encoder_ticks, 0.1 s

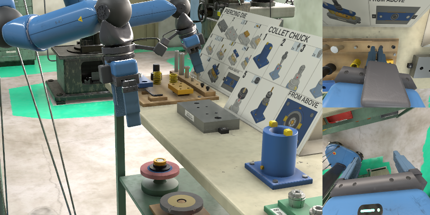R joints 8 19 88 1 -100 132, 574 -283 140, 13 -1 -99, 64 -76 9, 94. L joints 32 7 92 0 -80 0, 482 466 79, 27 17 -95, 52 -85 0, 9. Torso joints 830. Base. Camera 1061 -1270 489, -37 88 -29, 92 38 0
2140,2270,3045,2054,911,3547,94,2411,2132,3091,2049,1132,2042,9,830,0,0,2048

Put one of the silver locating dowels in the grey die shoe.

2140,2270,3044,2054,912,3547,94,2338,2133,3105,2046,1117,2052,0,830,0,0,2048
